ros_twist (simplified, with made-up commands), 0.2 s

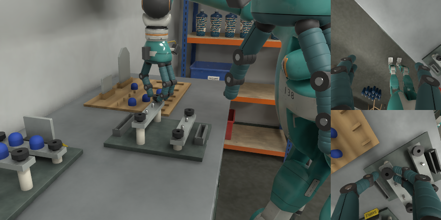R 450 -229 946, 0 0 -100, -37 93 0, 30, tips 0 -24 145, 12 23 147, -12 24 147. L 508 232 1076, 0 0 -100, 0 -100 0, 126, tips 0 75 145, 12 -74 147, -12 -74 147. Base. Camera 736 435 1180, -40 -84 -36, -91 42 2

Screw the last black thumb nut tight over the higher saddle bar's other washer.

right_twist: {linear: {x: 0.001, y: 0.004, z: 0.000}, angular: {x: 0.01, y: 0.01, z: 2.09}}
right_gripper: {position: 0.030}
right_thumb: {thumb_x: 0.000, thumb_y: 0.000, thumb_z: 0.000}
right_index: {index_x: 0.000, index_y: 0.000, index_z: 0.000}
right_middle: {middle_x: 0.000, middle_y: 0.000, middle_z: 0.000}
left_twist: {linear: {x: 0.000, y: 0.000, z: 0.000}, angular: {x: 0.00, y: 0.00, z: 0.00}}
left_gripper: {position: 0.126}
left_thumb: {thumb_x: 0.000, thumb_y: 0.000, thumb_z: 0.000}
left_index: {index_x: 0.000, index_y: 0.000, index_z: 0.000}
left_middle: {middle_x: 0.000, middle_y: 0.000, middle_z: 0.000}
cmd_vel: {linear: {x: 0.000, y: 0.000}, angular: {z: 0.00}}
